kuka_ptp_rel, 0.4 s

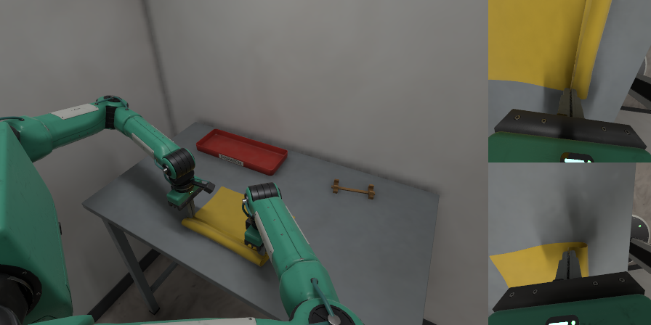R joints 80 30 -99 98 -100 77 -45, 569 -96 914, 0 1 -100, -91 -41 0, 2. L joints 70 43 -91 120 -110 85 13, 456 151 916, 0 0 -100, -91 -41 0, 2. Torso joints 708. Base. Camera 279 -504 1627, 40 68 -62, 84 -54 -4

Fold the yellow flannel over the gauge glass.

R: PTP_REL {A1 -1.27, A2 0.35, A3 -0.79, A4 0.40, A5 -1.44, A6 -1.17, A7 0.48}
R: GRIP(0.0)
L: PTP_REL {A1 -1.45, A2 -0.45, A3 -1.20, A4 -0.14, A5 -2.07, A6 -1.22, A7 0.81}
L: GRIP(0.0)
